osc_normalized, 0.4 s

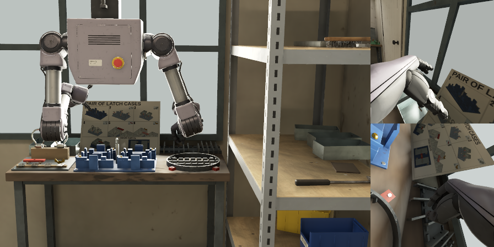R 429 -316 74, 28 -20 -94, 65 76 3, 11, tips 15 34 125, 22 59 125, 5 59 126, -11 41 65, -27 38 59. L 450 200 256, 75 -24 -61, -46 -86 -22, 96, tips 15 12 123, 26 -105 124, 5 -106 125, -16 -106 122, -40 -102 103. Base. Camera -1863 -237 589, 98 -4 -18, -4 -100 1

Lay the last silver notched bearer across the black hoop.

[0.236, -0.220, -0.012, 0.002, 0.001, 0.434, 0.79, 0.000, 0.000, 0.000, 0.000, 0.000, 0.000, 0.000, 0.000, 0.000, 0.000, 0.000, 0.000, 0.000, 0.000, 0.000, 0.000, 0.000, 0.000, 0.000, 0.000, 0.000, -1.00, 0.000, 0.000, 0.000, 0.000, 0.000, 0.000, 0.000, 0.000, 0.000, 0.000, 0.000, 0.000, 0.000, 0.000, 0.000, 0.000, 0.000, 0.000]
